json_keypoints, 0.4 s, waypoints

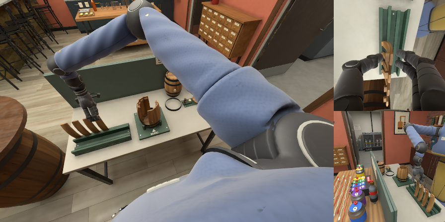R 774 128 229, -17 3 -98, -97 19 18, 32, tips 0 -28 176, 15 27 178, -15 27 178. Base. Camera 125 -40 890, 54 -31 -79, -50 -87 0
{"arm": {"points": [795.4, 124.3, 346.9, 799.7, 122.9, 224.2, 749.2, 132.8, 233.5], "thumb": [0.0, -28.0, 176.0], "index": [15.2, 26.9, 178.0], "middle": [-15.2, 26.7, 177.9]}, "base": [0.0, 0.0, 0.000]}

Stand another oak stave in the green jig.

{"arm": {"points": [782.9, 126.4, 310.7, 782.1, 126.2, 189.0, 742.3, 133.9, 196.2], "thumb": [0.0, -26.6, 176.0], "index": [15.2, 25.5, 178.0], "middle": [-15.2, 25.2, 177.9]}, "base": [0.0, -0.1, 0.000]}
